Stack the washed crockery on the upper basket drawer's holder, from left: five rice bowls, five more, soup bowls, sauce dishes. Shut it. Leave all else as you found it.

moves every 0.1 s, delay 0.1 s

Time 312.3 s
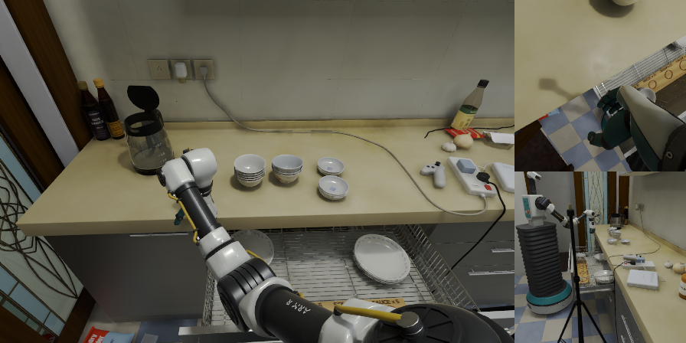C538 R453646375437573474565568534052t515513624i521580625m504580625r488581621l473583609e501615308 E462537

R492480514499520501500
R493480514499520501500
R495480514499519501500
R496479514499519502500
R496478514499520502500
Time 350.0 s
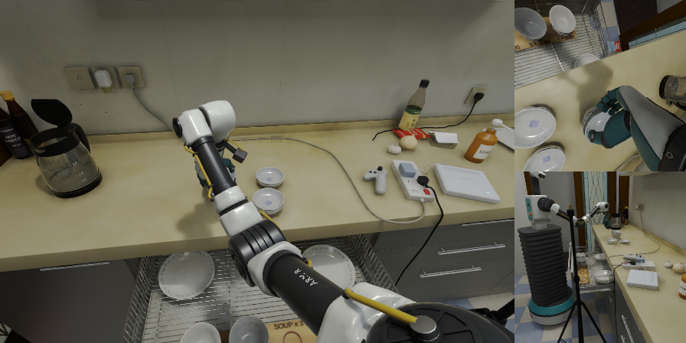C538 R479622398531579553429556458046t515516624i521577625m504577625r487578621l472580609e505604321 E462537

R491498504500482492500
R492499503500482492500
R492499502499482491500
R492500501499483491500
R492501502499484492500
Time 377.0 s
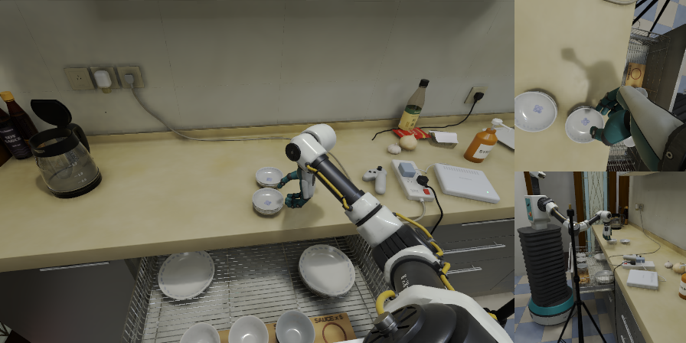C538 R527636398432568528563573474032t515524624i521570625m504570626r487571622l472573609e573604318 E462537

R499522498
R500519498
R500515498
R499510499
R495508501
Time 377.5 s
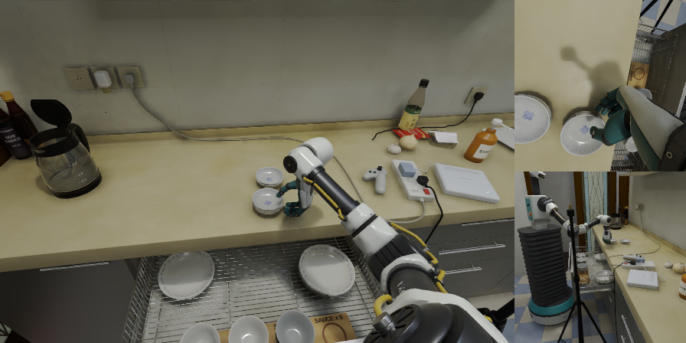C538 R527646397432568527563573474032t515524624i521570625m504570626r487571622l472573609e571609315 E462537

R491507502
hold
R497500500
hold
hold
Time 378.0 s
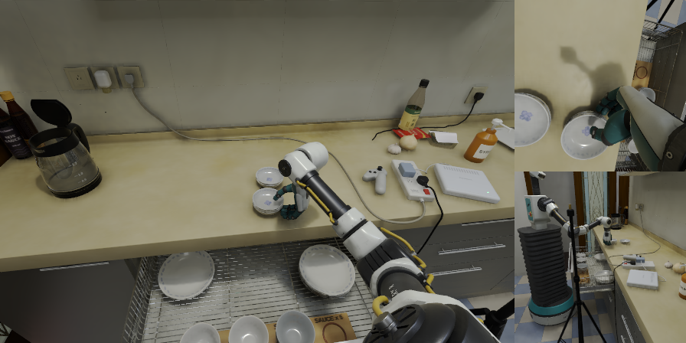C538 R524649398432568528563573474032t515523624i521570625m504570626r487571622l472573609e567611315 E462537

R501498498t500506500i500495500m500494500r500495500l500495500
hold
R501498499i500495500m500494500r500495500l500495500
Rt500505500i500495500m500499500r500495500l500495500
Rt500504500i500495500r500495500l500495500
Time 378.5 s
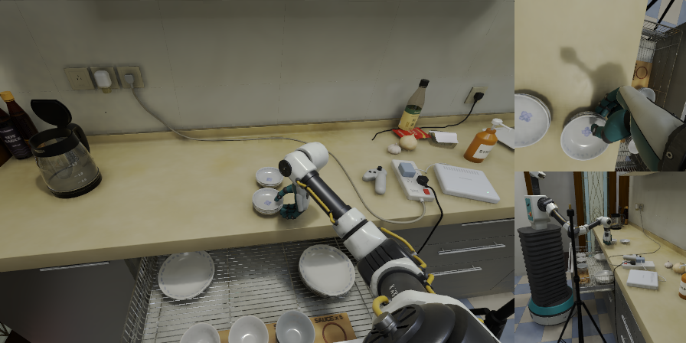C538 R525649398432568528563573474021t515529624i521565625m504565626r487566622l472568609e567611315 E462537

Rt500504500i500494500m500500499r500495500l500495500
Rt500505500i500500499r500495500l500496500
Rt500505500r500495500l500496500
Rt500505500r500495500l500496500
Rt500505500i500501500r500495500l500496500
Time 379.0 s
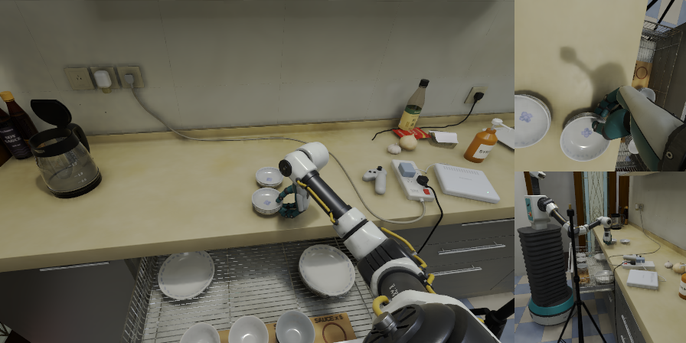C538 R525649398432568528563573474013t515536625i521563625m504565625r487558622l472561609e567611315 E462537

Rt500505500i500501501r500500499l500496500
Rt500505499l500496500
Rt501507497i500497499m500498499r500503499l500504500
Rt502516493i499492497m500496499l500506500
Rt503525487i499487495m500493497r501500500
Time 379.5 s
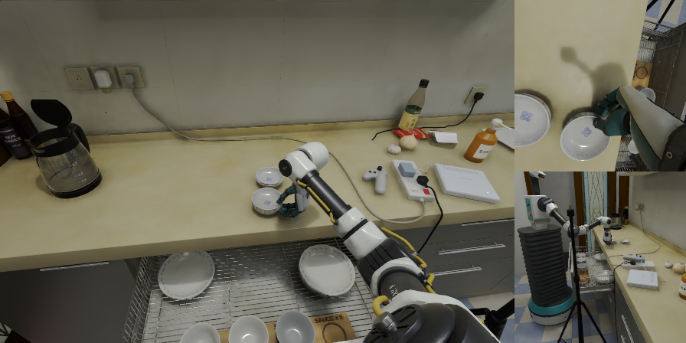C538 R525649398432568528563573474007t515541624i521563625m504565625r487558621l472558609e567611316 E462537

Rt503526486i499486495m500493497r501497499
R500493499t503525487m500492497
R499487499t503523488i499485494
R499479499
R500475498m501492497r500499500
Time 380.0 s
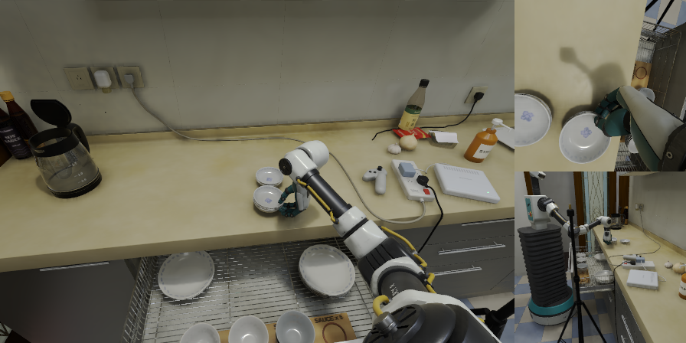C538 R525647398433569527563573474003t515545622i521563625m503564624r488558621l472562609e567610316 E462537

R500481498
R500491498
hold
R500498499501500501500
hold
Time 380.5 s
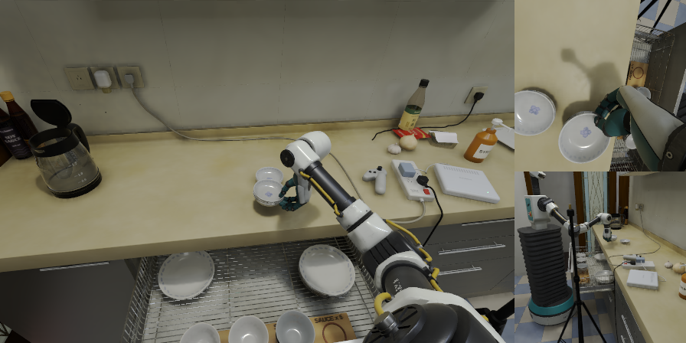C538 R525641398433568528563573474003t515545622i520563624m504564625r488557621l472562609e569608317 E462537

hold
Rt502522489i500485495r499500500
R499497499
R493491494500497501500
R484481486499493502500
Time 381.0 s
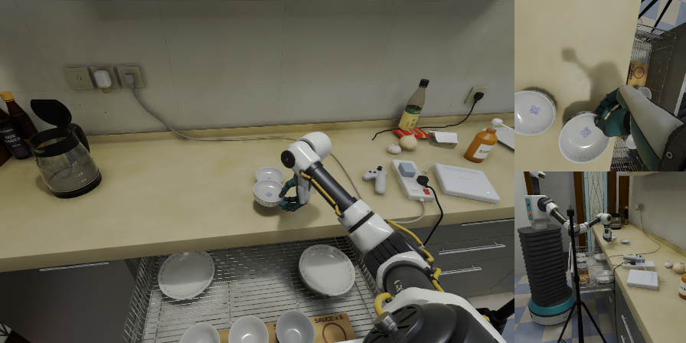C538 R525641398432568528563573474004t515545622i520563625m504564625r487557621l472562609e570607317 E462537

R479479476499488502500
R479484468499484501500
R484494463499481500500
R491501464499481498500
R499509464498481497500
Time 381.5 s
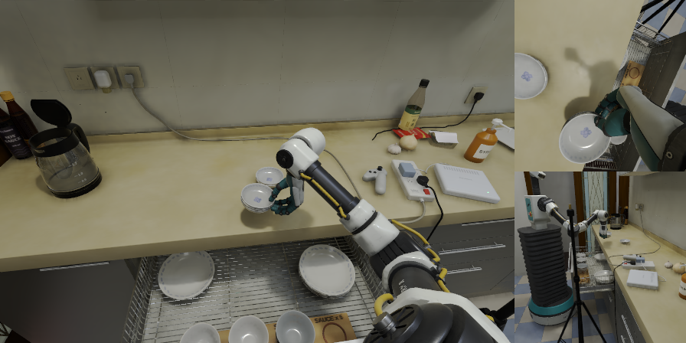C538 R516635385427568511566574487004t515545622i520563625m504564625r487557621l472562609e573606316 E462537

R504515465498481497500
R509521467498481498500
R512525469498481498500
R516529469497481498500t502521490i500485495m500491496r501501500
R519531471497482498500
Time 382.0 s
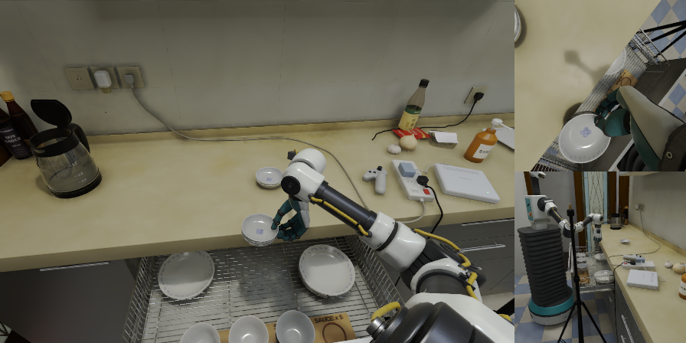C538 R519645367432571484571570509004t515545622i520563625m504564625r487557621l472562609e585603309 E462537

R523534473498482499500
R526536475498483499500r500498499
R529537479498484500500
R531536482499485501500
R534535486500486501500
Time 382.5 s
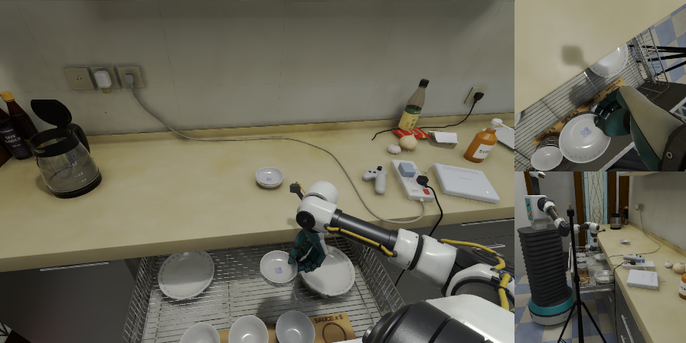C538 R531664353442571461566569528004t515544623i521563625m503564624r488557620l472562609e595598302 E462537

R536535488501487501500
R537534491502489502500
R539533493503490502500
R540531494504491501500
R542531494505491500500
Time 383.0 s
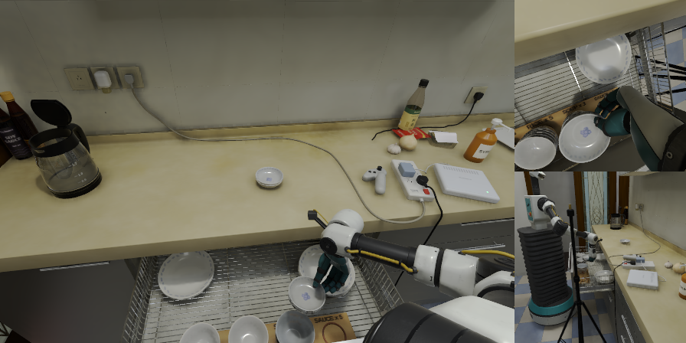C538 R551683347450571450556570544004t515544623i521563625m503563624r488557620l472562609e601595296 E462537

R541530495505492500500
R540530495505493500500
R534528496505495500500
R526524497505497499500
R514516498
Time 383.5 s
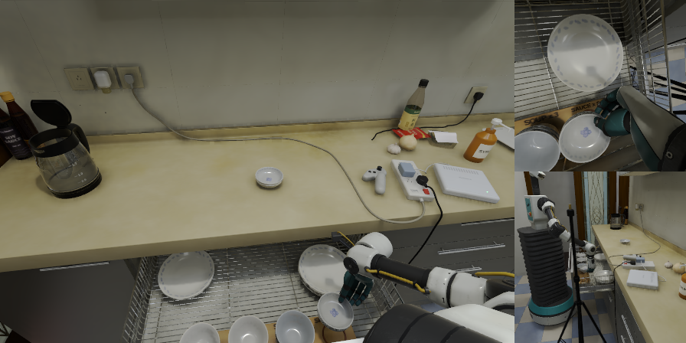C538 R573701345456575451548566558004t515544623i521563625m503563624r487557620l472562609e600601288 E462537

R506508499501499499500
R501501500
Rt501521489m501491496
hold
hold
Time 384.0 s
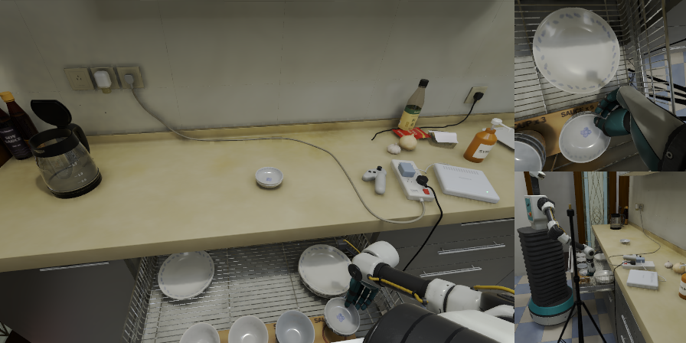C538 R576705344458577452548564560004t515544623i521562625m504563624r487557620l472562609e599604287 E462537

hold
hold
hold
R498498501
hold
hold
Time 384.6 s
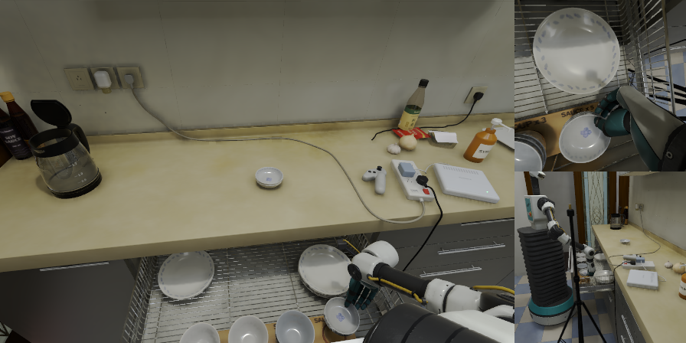C538 R576705345458577452548564560004t515544623i521562625m504563624r487557620l472562609e599604287 E462537

hold
R498509495497500503500
R497520490494501505500
R495524488493501506500t501521491
R495520490494500505500
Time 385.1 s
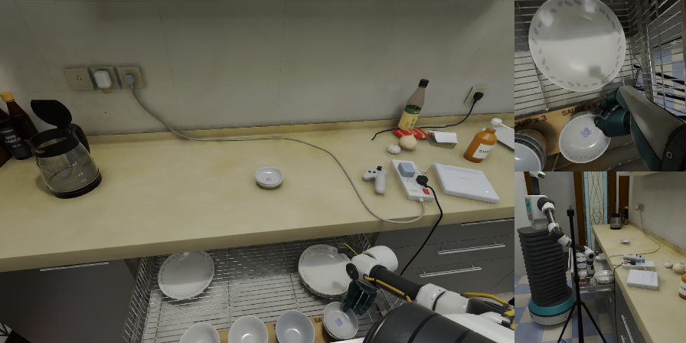C538 R575711342454572448546569556004t515544623i521562625m504563624r487557620l472562609e595609286 E462537

R496515492495500504500
R497510495497500502500
R498507497t501523489m501490496l500499500
R499505499499500500500
R502501502
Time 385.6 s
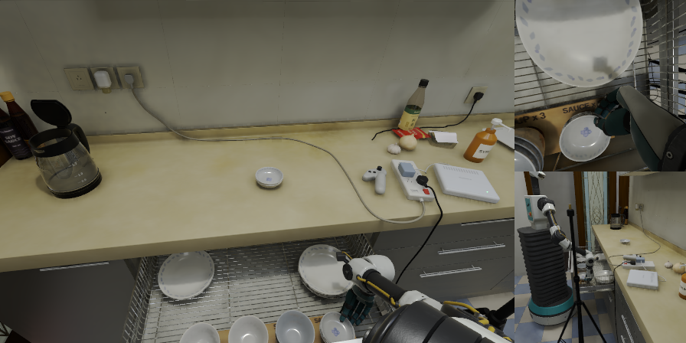C538 R574719339450566444542575551004t515543623i521562624m504564624r487557620l472561609e586618287 E462537

R503499504500500500500
R503498504
R503498503501500499500
R501497501504500496500t502523489i499487496r501498500
R499496498506500494500
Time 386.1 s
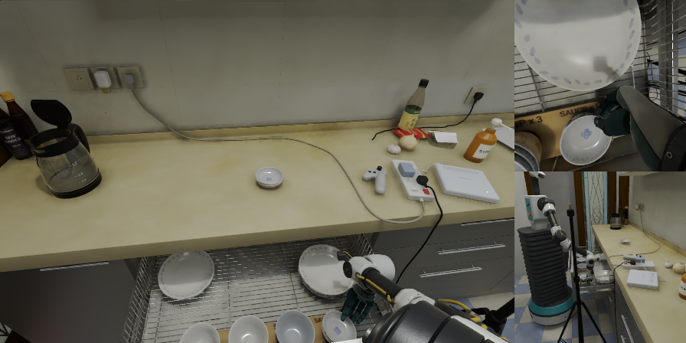C538 R575719340452568445543573553003t514544623i521561624m504563624r488557620l472561609e586618288 E462537

R497495497507500494500m500490496l500499500
R497495497506500495500r500497499
R497496498i499487495
Ri499486495
hold
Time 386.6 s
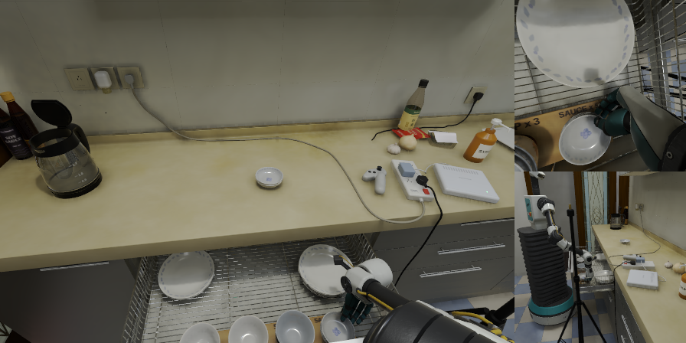C538 R575718340457576451548565558003t514543623i521561625m504562624r488556621l472560609e590616283 E462537

hold
R499498499t501512495i500493498m501495498r500499500
Rt500501500i501500500m500499500r500501500
Rt500498500i500502500m500502500r500502500l500502500
Rt499496500i500504500m500504500r500505500l500505500
